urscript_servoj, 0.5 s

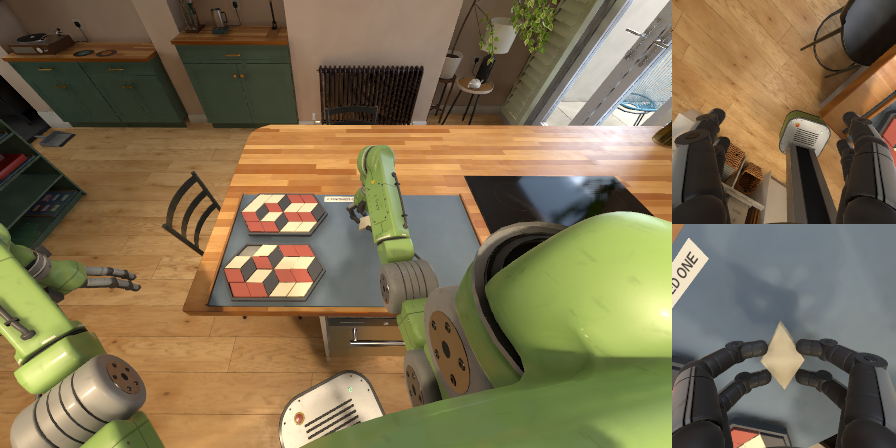R joints 17 -8 73 44 126 140 -95, 509 -330 62, 0 -1 -100, -91 -42 0, 27, tips 18 -23 130, 18 20 131, -18 20 131, -18 -22 132. L joints 23 1 82 34 69 -158 153, 508 381 153, 0 0 -100, 29 -96 0, 126, tips 18 74 147, 18 -74 147, -18 -74 147, -18 74 147. Torso joints 798. Base. Head -25 53. Camera 102 -31 707, 55 -25 -80, -42 -91 0
servoj([0.2995, -0.1357, 1.2709, 0.7687, 2.2016, 2.4363, -1.6654]) # right
rq_move(201) # right
set_thumb([0.018, -0.023, 0.130]) # right
set_index([0.018, 0.020, 0.131]) # right
set_middle([-0.018, 0.020, 0.131]) # right
set_ring([-0.018, -0.022, 0.132]) # right
servoj([0.4071, 0.0155, 1.4344, 0.5866, 1.2063, -2.7652, 2.6678]) # left
rq_move(0) # left
set_thumb([0.018, 0.074, 0.147]) # left
set_index([0.018, -0.074, 0.147]) # left
set_middle([-0.018, -0.074, 0.147]) # left
set_ring([-0.018, 0.074, 0.147]) # left
set_torso([0.798])
set_base([0.000, 0.000, 0.0000])
set_head([-0.4307, 0.9181])

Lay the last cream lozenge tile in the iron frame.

servoj([0.0185, -0.0781, 1.1841, 0.8171, 2.1629, 2.4907, -1.3178]) # right
rq_move(231) # right
set_thumb([0.018, -0.018, 0.128]) # right
set_index([0.018, 0.010, 0.126]) # right
set_middle([-0.018, 0.011, 0.127]) # right
set_ring([-0.018, -0.011, 0.126]) # right
servoj([0.4078, 0.0148, 1.4351, 0.5867, 1.2072, -2.7651, 2.6675]) # left
set_base([0.000, 0.000, -0.0002])
